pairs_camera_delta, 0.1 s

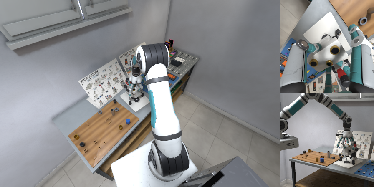R -36 -49 1002, -2 65 76, -65 -59 48, 56, tips 0 -39 145, 89 -29 145, 16 31 145, -16 31 144, -89 -29 145. Base. Camera 904, 0 -66 -75

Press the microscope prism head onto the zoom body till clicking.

position x=+0 y=+2 z=+2 rotation rx=+0.3 ry=-0.3 rz=+0.1 grip=-1 thumb thumb_x=+0 thumb_y=+1 thumb_z=+0 index index_x=+1 index_y=+0 index_z=+0 middle middle_x=+0 middle_y=+0 middle_z=+0 ring ring_x=+0 ring_y=+0 ring_z=+0 little little_x=+0 little_y=+0 little_z=+0 | base forward=+0 left=+0 turn_left=+0.0
